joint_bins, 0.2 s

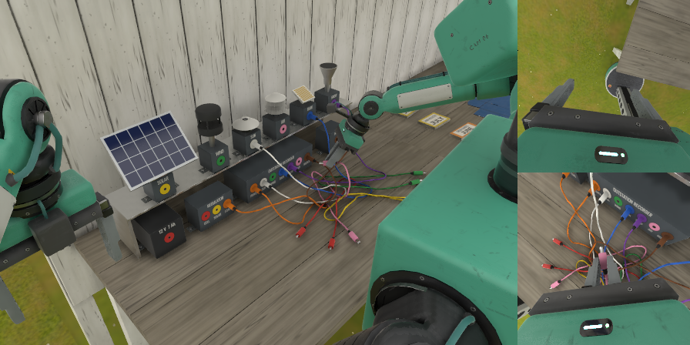R joints 94 77 -112 104 99 -43 -23, 579 -414 142, 36 36 -86, 69 -72 -1, 13. L joints 120 75 -85 118 -66 115 -130, 413 389 453, 0 1 -100, 0 -100 -1, 110. Torso joints 727. Base. Camera 18 453 814, 58 -58 -57, -73 -68 -5

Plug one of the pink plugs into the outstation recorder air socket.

129 118 117 123 83 144 211 1 128 128 128 128 128 128 128 255 127 128 128 128
